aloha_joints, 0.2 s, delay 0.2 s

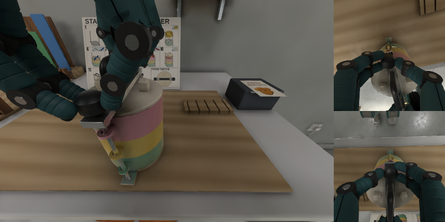R joints 107 26 -76 112 100 -85 17, 280 67 186, 0 -1 -100, -2 100 -1, 17, tips 0 -17 145, 12 16 146, -12 18 146. L joints 94 44 -69 102 -85 93 -31, 427 61 185, 0 0 -100, -31 -95 0, 16, tips 0 17 144, 12 -16 145, -12 -17 146. Torso joints 484. Base. Head 0 37. Camera 195 0 233, 80 0 -60, 0 -100 0
[1.641, 0.772, -1.208, 1.772, -1.486, 1.624, -0.543, 0.13, 0.000, 0.017, 0.144, 0.012, -0.016, 0.145, -0.012, -0.017, 0.146, 1.875, 0.448, -1.321, 1.954, 1.744, -1.479, 0.299, 0.14, 0.000, -0.017, 0.145, 0.012, 0.016, 0.146, -0.012, 0.018, 0.146, 0.484, 0.000, 0.000, 0.000, -0.001, 0.649]

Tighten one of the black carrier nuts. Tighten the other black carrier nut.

[1.625, 0.771, -1.184, 1.777, -1.495, 1.635, -1.185, 0.01, 0.000, 0.009, 0.143, 0.012, -0.011, 0.144, -0.012, -0.009, 0.144, 1.916, 0.457, -1.360, 1.956, 1.768, -1.428, 0.935, 0.01, 0.000, -0.005, 0.140, 0.012, 0.008, 0.143, -0.012, 0.008, 0.143, 0.484, 0.000, 0.000, 0.000, -0.001, 0.649]
